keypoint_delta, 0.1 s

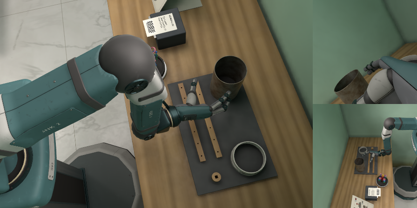R 103 802 352, 48 23 85, 87 -3 -48, 94, tips 15 -8 124, 23 101 125, 7 101 125. Base. Camera 945, -8 93 36, 100 8 0

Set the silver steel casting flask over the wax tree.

R521516496511471503500478502t500500500i500500500m500500500 B500500500
